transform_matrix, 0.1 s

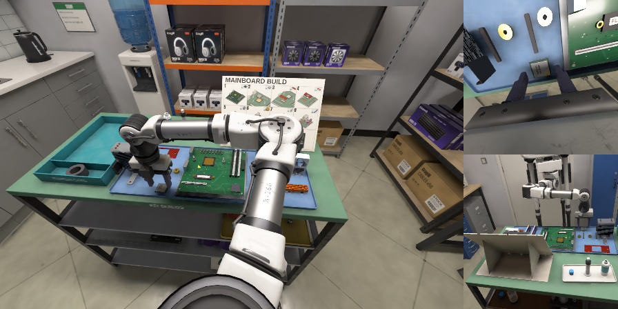R 684 151 42, 0 0 -100, -28 -96 0, 54. Base. Head -11 43. Camera 251 -16 540, 72 -14 -68, -20 -98 0
matrix: 0.959 -0.285 0.003 0.684 -0.285 -0.959 0.002 0.151 0.002 -0.003 -1.000 0.042; gripper: 0.054
base: 0.000 0.000 0.000
head: -0.197 0.747

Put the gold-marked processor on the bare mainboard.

matrix: 0.958 -0.285 0.004 0.684 -0.285 -0.958 0.003 0.151 0.003 -0.004 -1.000 0.039
